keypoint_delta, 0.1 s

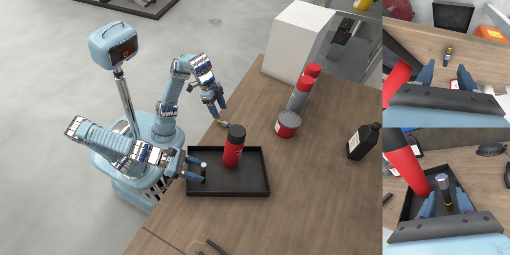R 30 782 430, 93 34 -17, -18 0 -98, 47. L 116 775 717, 39 89 -23, 50 0 87, 56. Camera 1781, 0 78 63, 100 1 0

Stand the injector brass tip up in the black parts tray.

R492497502500499500500499500 L500500500
